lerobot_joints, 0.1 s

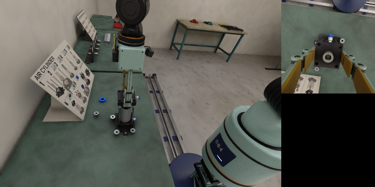R joints 18 26 123 0 31 162, 609 -192 1036, 0 0 -100, 0 100 0, 79. Torso joints 157. Camera 660 254 1433, -19 -74 -64, -98 14 12
{"j1.pos": 18.3, "j2.pos": 25.8, "j3.pos": 122.5, "j4.pos": -0.1, "j5.pos": 31.5, "j6.pos": 161.7, "grip.pos": 45, "t1.pos": 157.1}

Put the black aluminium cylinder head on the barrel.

{"j1.pos": 18.3, "j2.pos": 26.5, "j3.pos": 123.1, "j4.pos": -0.1, "j5.pos": 30.1, "j6.pos": 161.7, "grip.pos": 39, "t1.pos": 157.2}
